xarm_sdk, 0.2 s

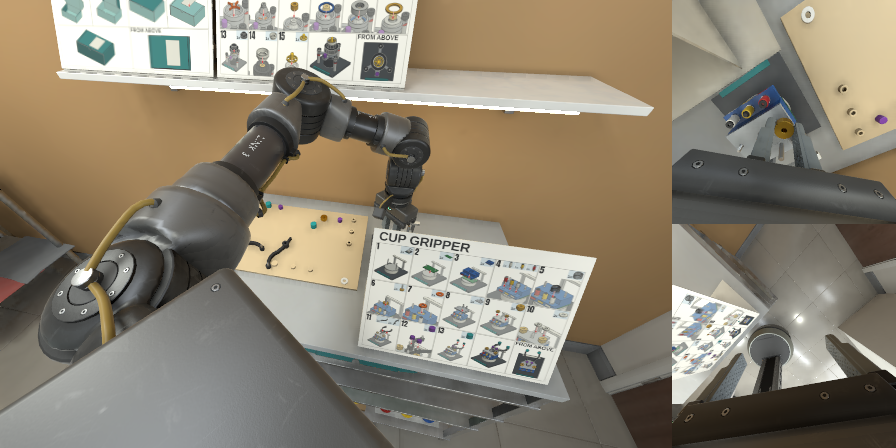R 528 -288 376, 0 0 -100, 0 -100 0, 110. L 578 287 119, 0 0 -100, 18 98 0, 25. Base. Head 44 44. Camera 110 57 638, 52 49 -70, 69 -73 0
right.set_servo_cartesian([528.3, -288.4, 375.8, 180.0, 0.1, 0.0])
right.set_gripper_position(850)
left.set_servo_cartesian([578.2, 286.6, 118.5, -179.9, -0.2, 169.3])
left.set_gripper_position(191)
base.move(0.0, 0.0, 0.0)
head.move(43.5, 44.1)

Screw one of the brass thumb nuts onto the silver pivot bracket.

right.set_servo_cartesian([528.2, -288.6, 375.8, 180.0, 0.0, 0.0])
left.set_servo_cartesian([577.6, 286.0, 115.9, -179.9, -0.2, 169.3])
left.set_gripper_position(3)
